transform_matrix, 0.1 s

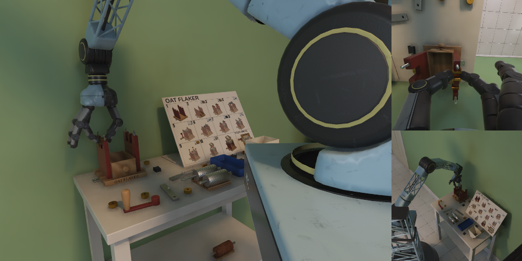R 612 -511 958, 1 5 -100, 78 63 4, 11, tips 0 -19 175, 30 94 176, 0 16 176, -30 94 176. Base. Camera 216 295 1155, 9 -97 -22, -100 -9 -4
matrix: -0.630 0.776 0.014 0.612 0.776 0.629 0.050 -0.511 0.030 0.042 -0.999 0.958; gripper: 0.011; thumb: 0.000 -0.019 0.175; index: 0.030 0.094 0.176; middle: 0.000 0.016 0.176; ring: -0.030 0.094 0.176
base: 0.000 0.000 0.000

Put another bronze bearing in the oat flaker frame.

matrix: -0.630 0.776 0.017 0.611 0.776 0.629 0.049 -0.511 0.027 0.044 -0.999 0.953; gripper: 0.001; thumb: 0.000 0.002 0.166; index: 0.030 0.095 0.177; middle: 0.000 -0.014 0.161
